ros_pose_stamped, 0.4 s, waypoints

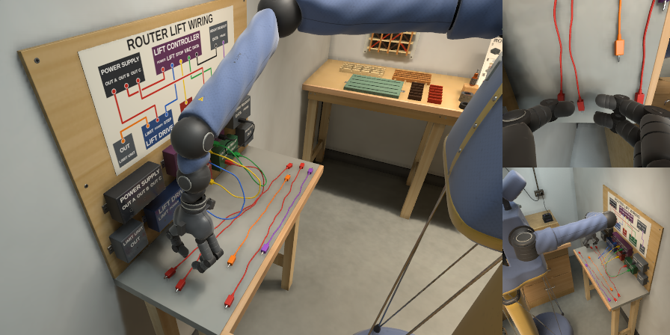R 703 244 74, 6 13 -99, -99 15 -4, 29, tips 0 -29 158, 15 23 160, -15 23 160. Base. Camera 335 681 768, 33 -74 -58, -91 -40 0
pose: {position: {x: 0.7028, y: 0.2438, z: 0.0739}, orientation: {x: -0.651, y: 0.756, z: 0.031, w: 0.065}}
gripper: {position: 0.0292}
thumb: {thumb_x: 0.0000, thumb_y: -0.0289, thumb_z: 0.1582}
index: {index_x: 0.0152, index_y: 0.0231, index_z: 0.1599}
middle: {middle_x: -0.0152, middle_y: 0.0226, middle_z: 0.1599}
base: {forward: 0.0000, left: 0.0000, turn_left: 0.000}

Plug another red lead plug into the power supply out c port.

pose: {position: {x: 0.7107, y: 0.2451, z: 0.0726}, orientation: {x: -0.651, y: 0.755, z: 0.030, w: 0.065}}
gripper: {position: 0.0227}
thumb: {thumb_x: 0.0000, thumb_y: -0.0235, thumb_z: 0.1577}
index: {index_x: 0.0152, index_y: 0.0214, index_z: 0.1594}
middle: {middle_x: -0.0152, middle_y: 0.0210, middle_z: 0.1595}
base: {forward: -0.0003, left: 0.0000, turn_left: 0.000}
